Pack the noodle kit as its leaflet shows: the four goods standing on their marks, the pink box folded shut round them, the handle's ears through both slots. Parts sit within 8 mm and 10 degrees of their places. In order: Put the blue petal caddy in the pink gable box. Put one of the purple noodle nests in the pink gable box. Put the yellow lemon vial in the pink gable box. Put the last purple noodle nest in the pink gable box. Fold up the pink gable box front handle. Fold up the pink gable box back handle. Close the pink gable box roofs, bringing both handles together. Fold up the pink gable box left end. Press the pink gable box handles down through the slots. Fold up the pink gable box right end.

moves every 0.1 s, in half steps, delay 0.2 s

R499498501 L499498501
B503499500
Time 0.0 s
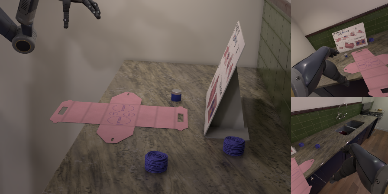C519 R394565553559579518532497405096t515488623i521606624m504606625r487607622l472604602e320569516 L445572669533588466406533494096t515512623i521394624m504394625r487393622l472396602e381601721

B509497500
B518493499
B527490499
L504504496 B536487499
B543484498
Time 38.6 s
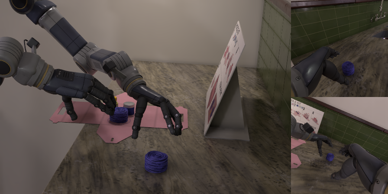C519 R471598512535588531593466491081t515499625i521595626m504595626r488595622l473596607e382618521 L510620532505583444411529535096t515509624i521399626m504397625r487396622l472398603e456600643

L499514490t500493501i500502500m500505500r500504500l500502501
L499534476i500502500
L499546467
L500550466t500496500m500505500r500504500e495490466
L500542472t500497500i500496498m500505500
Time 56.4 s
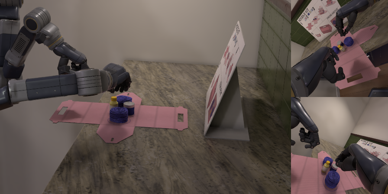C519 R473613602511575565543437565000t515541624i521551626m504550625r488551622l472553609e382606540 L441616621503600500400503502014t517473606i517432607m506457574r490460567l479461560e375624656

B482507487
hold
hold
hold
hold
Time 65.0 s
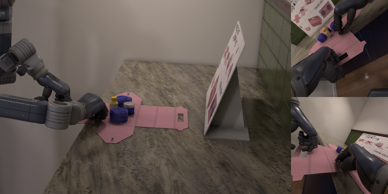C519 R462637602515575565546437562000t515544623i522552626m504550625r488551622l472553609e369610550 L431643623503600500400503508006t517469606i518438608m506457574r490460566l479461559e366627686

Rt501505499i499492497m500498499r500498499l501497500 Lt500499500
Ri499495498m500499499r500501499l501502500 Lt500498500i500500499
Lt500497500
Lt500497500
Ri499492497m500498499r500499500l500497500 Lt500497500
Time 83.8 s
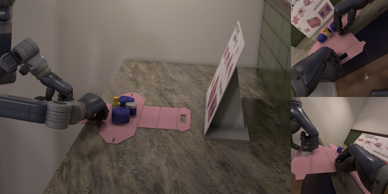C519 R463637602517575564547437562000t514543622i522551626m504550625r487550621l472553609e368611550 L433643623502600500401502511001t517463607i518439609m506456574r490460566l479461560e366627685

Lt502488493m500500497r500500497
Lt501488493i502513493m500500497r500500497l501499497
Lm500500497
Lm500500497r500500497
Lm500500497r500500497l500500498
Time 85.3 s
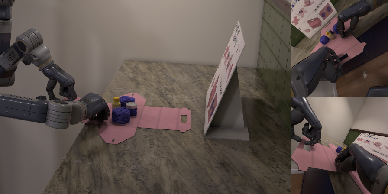C519 R464636602517575564548437561000t514544622i523551625m504550626r487550621l472551610e369610551 L435635623497600499401497511001t517464605i518440609m506455563r490459557l478458551e367627677

Rt502504500i498492497r500499500 L530458499489498506500t502489496i503514490e512488438
L534462497486498503500
L538466496484500501500t502492499i504515489
Rt502505499i499495498m500498498r500501500l501504500 L541472496483500500500
Rt502503499i499496498 L541478496483498497500t501496502
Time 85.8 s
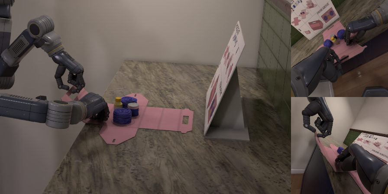C519 R464636602517575564548437561000t514545623i522551626m504550626r487549622l472549609e369610551 L443623622492599489401494511000t518459601i517439611m506455563r489457556l478458551e371624659

L537484497486498497500t500498504i504516487
Rt502504499i499495498 L531490497489500497500t500496502i504516489
L525494497492500497500
L518496499
L508498500497500500500
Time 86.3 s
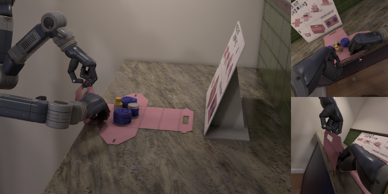C519 R464637602517575564548437561000t514545623i522552626m504551626r487550621l473553609e369610551 L452619621494597478401497511000t520454598i518440611m506455563r489457556l478458551e375622654

hold
hold
L491508506t499498503i503515490
L483514508t498504506i502509492m500500503r500501502l501501501
Ri499494498 L474522508t497515508i499494497m500501506r500501504l501501503
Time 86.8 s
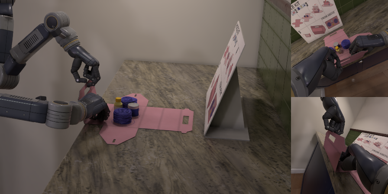C519 R464637602517575564548437561000t514545623i522552626m504551626r487550621l473553609e369610551 L454619621495597476401497511000t520454597i518440611m506455563r489457556l478458551e376621653

L474528508t497523509i496484500m500501510r501503507l501502504
L474534508t497523509i498484501m500501508r500502508l501502507
L477534506t499514504i498488501m500500506
L477528503t499507501l500501504
L480526503t500503500
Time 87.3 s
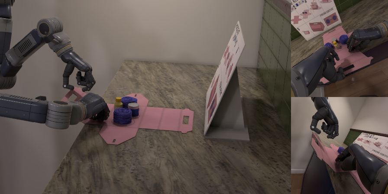C519 R464637602517575564548437561000t514545623i521552626m504551626r487550621l473553609e369610551 L447625622495597476401497511017t517476607i518430608m506457573r490460564l479461557e371625662

L484522504
R499496501 L487512501
R497480497 L480496503
R497458491 L473478504
R499436487501502504500t502505498i499493498 L475464503
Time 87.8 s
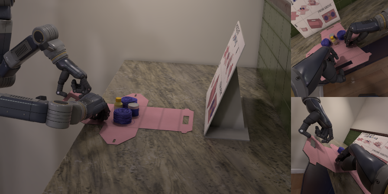C519 R464636602517575564548437561000t514545623i521552626m504551626r487550622l473553609e369610551 L443630622495597476401497511023t517480607i517426608m506456574r490460566l479461560e368627672

R501426487503506509500t502506497m500497498 L484452504499500499500
R506444494504510513500i499492497 L501438510493498496500
R513468504507514518500e503490489 L521430516484500493500e517488438
R515484510510516521500t503510496i499492496m501496498r500499499e504492493 L551440517483500491500
R515490513510518521500t502502500i499496498m501498499r500501500 L575458513486500489500
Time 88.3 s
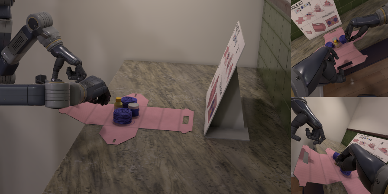C519 R465621600514575565558441556000t514545623i521551626m504551625r487550622l473553609e369608546 L441615624498595470401501511024t517480607i517426608m506456574r490460566l479461560e370625664

R514494514507518521500t502500500i500497499r500501500 L592478505494500491500
R513494513507516521500t501500500i500497499m500499499 L596494495503498494500
R514492511508516520500 L599502489507498493500
R514492511507518521500t501501500 L599506486509498494500
R513492513507518521500 L599508486510498496500
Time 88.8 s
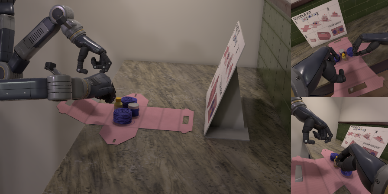C519 R469619602510572569576450542000t514544623i522552626m504551625r487551621l473553609e370607546 L464610625504594466401508510024t517480607i517426608m506456574r490460566l479461560e380620650

R513492513508516520500 L599510486511498497500
R513492513510516521500t501500499i500497499 L596516486513498499500e558458474
R513492513508518523500 L595526485516498502500
R513492513507518521500m500498500 L593536484520498503500
R514492511507516521500e517482492 L589542482523496506500
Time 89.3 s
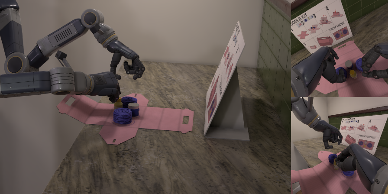C519 R474617606507568573591466523000t514544622i522552626m504551625r487551621l473553609e372605545 L494614621504597478401506510024t517480607i517426608m506456574r490460566l479461560e400607640

R514494511507516521500e517480492 L579544484523496506500
R513494513507516521500m500499499e517482494 L568542483520496506500
R511492514508516520500 L550534488516498504500
R511492511508516520500 L533524493513498501500
R508492509506512517500 L514514497
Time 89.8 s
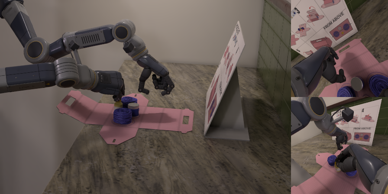C519 R478615609505563577599485506000t514543622i522551626m504550625r487551621l473553609e376600543 L515625617497600497400498509024t517480607i517426608m506456574r490460566l479461560e416593640

R504496507503508511500i499498500
R501498504501506504500
L497498500500500500500
R497498500500500500500i500498499
hold
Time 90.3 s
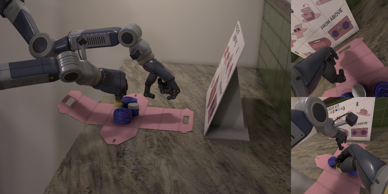C519 R480614611505561579600493499000t514543622i522552626m504550625r487551621l473553609e378598543 L517627617497600500400497508024t517480607i517426608m506456574r490460566l479461560e418592641

B501500500
B507503499
B518507498
B529511496
B536513496
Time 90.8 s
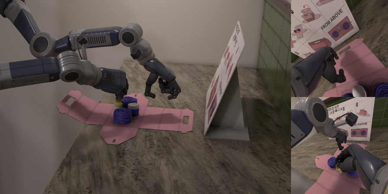C519 R481614610505561579600493499000t514543622i522551626m504550625r487551621l473553609e379598543 L518626616498600500400498508024t517480607i517426608m506456574r490460566l479461560e420591641

B539514496
B536513496
B527510496
B514506498
hold
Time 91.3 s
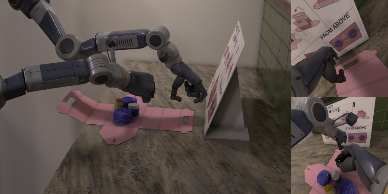C519 R503615608506561579600494497000t514543622i522551626m504550625r487551621l473553609e398598543 L540628614497600500400497509024t517480607i517426608m506456574r490460566l479461560e440591640

hold
hold
hold
hold
hold
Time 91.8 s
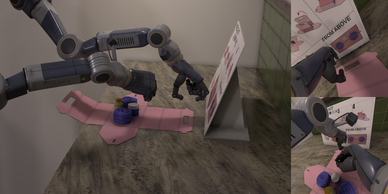C519 R503614608507561579600493497000t514543622i522551626m504550625r487551621l473553609e401598542 L540626614497600500400498510024t517480607i517426608m506456574r490460566l479461560e443592639

hold
hold
Ri499498499
hold
Re503506509
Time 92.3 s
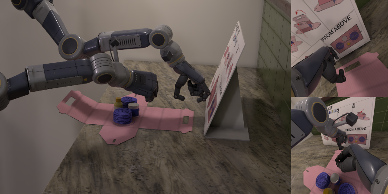C519 R504614608506561579600493497000t514543622i522551626m504550625r487551621l473553609e401598543 L541626614497600500400497510024t517480607i517426608m506456574r490460566l479461560e443591639

Re500518523
R497498503e500526531
Re500526534
Re501524535
Re500518534
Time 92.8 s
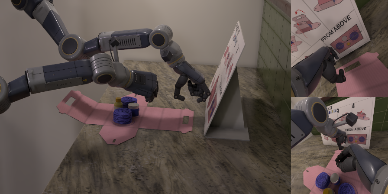C519 R504614608506561579600494497000t514543622i521552626m504550625r487551621l473553609e400604548 L541627614497600500400497510024t517480607i517426608m506456574r490460566l479461560e443592639

hold
hold
hold
hold
R493512499 L482514496500502500500t500496500i500503500
R489528497500502500500 L466532488501504501500t500494500i500505500
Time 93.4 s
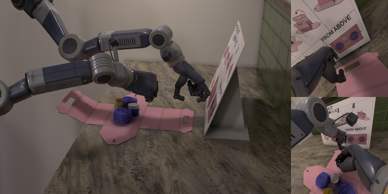C519 R504614608506561579600494497000t514543622i521552626m504550625r487551621l473553609e400606552 L541627614497600500401497510024t517480607i517426608m506456574r490460566l479461560e443591639

R484536496500504500500 L460548486501506501500i500505500
R483536494499504499500 L463550486
R487532496499504499500 L476548493500502503500t500502500i500501500
R490524499 L490538499t500500499i501504499m500500499r500500499l500500499
R494514500 L497520503500500500500i500501500m500501500r500500501l501500500
